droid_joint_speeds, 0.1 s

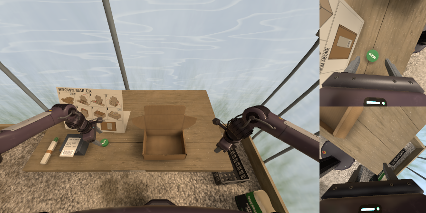R joints 37 65 -56 104 -74 -26 73, 418 -312 975, 9 0 -100, 71 -70 6, 60. L joints 57 53 -85 65 -57 3 23, 504 366 896, 6 -21 -98, -97 -25 0, 74. Torso joints 917. Base. Head 0 49. Camera 134 2 1624, 65 0 -76, 0 -100 0

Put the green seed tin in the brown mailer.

[0.01, 0.00, 0.00, 0.01, -0.01, 0.00, 0.01, 0.45, 0.01, -0.03, -0.03, -0.12, -0.02, 0.10, -0.19, 0.32, 0.000, 0.000, 0.000, 0.00, 0.00, 0.00]
